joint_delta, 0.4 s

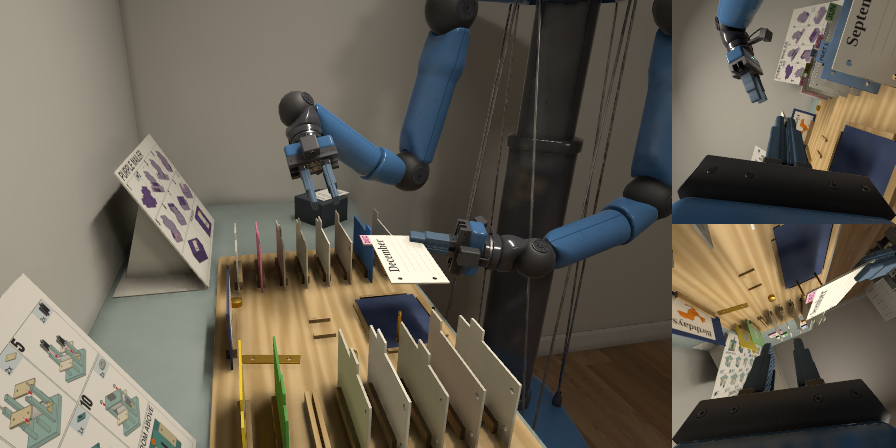R joints 38 7 119 56 -109 -43, 479 -302 232, 52 60 -61, -61 76 22, 28. L joints -37 -11 92 115 -34 -21, 388 -154 148, 39 -92 11, -3 -13 -99, 2. Torso joints 707. Base. Camera 1171 103 489, -82 -45 -36, -49 87 1

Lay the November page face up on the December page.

R558405555425503302500 L477502448540530462498 B500500500
